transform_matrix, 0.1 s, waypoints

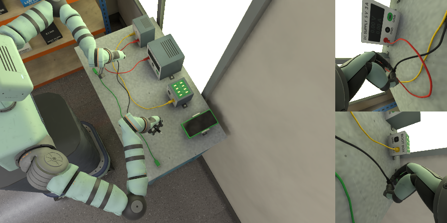R 495 -240 867, 13 -46 -88, 93 37 -5, 2, tips 15 28 90, 16 48 91, 6 37 54. L 491 167 866, 3 48 -88, -99 15 4, 2, tips 15 -28 90, 15 -48 92, 6 -38 53. Base. Camera 311 -462 1971, 23 24 -94, 87 -48 9
right matrix: -0.344 0.929 0.134 0.495 0.810 0.366 -0.458 -0.240 -0.475 -0.049 -0.879 0.867; gripper: 0.002; thumb: 0.015 0.028 0.090; index: 0.016 0.048 0.091; middle: 0.006 0.037 0.054
left matrix: -0.149 -0.988 0.034 0.491 -0.866 0.147 0.478 0.167 -0.477 0.041 -0.878 0.866; gripper: 0.002; thumb: 0.015 -0.028 0.090; index: 0.015 -0.048 0.092; middle: 0.006 -0.038 0.053
base: 0.000 0.000 0.000

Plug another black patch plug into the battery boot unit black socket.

right matrix: -0.563 0.801 0.204 0.514 0.679 0.589 -0.438 -0.205 -0.471 -0.108 -0.875 0.877; gripper: 0.000; thumb: 0.016 0.034 0.087; index: 0.016 0.043 0.089; middle: 0.006 0.038 0.053
left matrix: -0.423 -0.897 0.131 0.506 -0.770 0.432 0.469 0.142 -0.478 0.097 -0.873 0.876; gripper: 0.000; thumb: 0.016 -0.035 0.087; index: 0.017 -0.041 0.088
